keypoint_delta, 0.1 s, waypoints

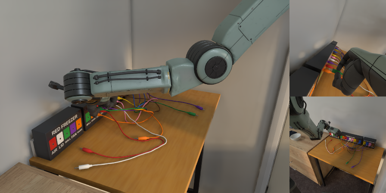R -157 404 773, -13 92 38, 45 -29 84, 0, tips 22 42 129, 25 67 131, 8 54 76, -13 51 67. Camera 494, 0 41 91, 100 0 0

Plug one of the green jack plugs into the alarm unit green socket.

R501500500498500500498500500t502505498i501496498m500500500r500500500
